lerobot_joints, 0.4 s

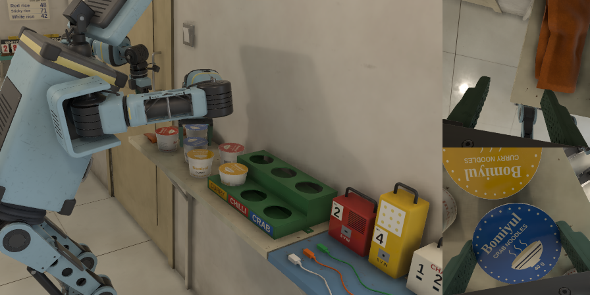R joints 124 25 -100 102 -84 87 6, 469 -91 79, -4 -8 -100, -94 34 1, 89. L joints 132 62 -100 126 -88 86 -115, 427 269 123, 11 1 -99, 1 -100 0, 60. Torso joints 407. Base. Camera -281 -1426 692, 50 78 -38, 85 -53 3
{"right_j1.pos": 124.0, "right_j2.pos": 24.5, "right_j3.pos": -99.6, "right_j4.pos": 102.0, "right_j5.pos": -83.7, "right_j6.pos": 87.3, "right_j7.pos": 6.0, "right_grip.pos": 81, "left_j1.pos": 132.2, "left_j2.pos": 61.6, "left_j3.pos": -100.2, "left_j4.pos": 126.2, "left_j5.pos": -87.6, "left_j6.pos": 86.2, "left_j7.pos": -115.4, "left_grip.pos": 54, "t1.pos": 407.2, "forward.pos": 0.0, "left.pos": 0.0, "turn_left.pos": 0.0}

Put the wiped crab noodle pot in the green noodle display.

{"right_j1.pos": 131.4, "right_j2.pos": 27.5, "right_j3.pos": -94.6, "right_j4.pos": 101.8, "right_j5.pos": -76.5, "right_j6.pos": 94.9, "right_j7.pos": -6.7, "right_grip.pos": 79, "left_j1.pos": 131.8, "left_j2.pos": 61.4, "left_j3.pos": -100.5, "left_j4.pos": 126.1, "left_j5.pos": -87.9, "left_j6.pos": 85.9, "left_j7.pos": -115.3, "left_grip.pos": 54, "t1.pos": 409.5, "forward.pos": 0.0, "left.pos": 0.0, "turn_left.pos": 0.0}
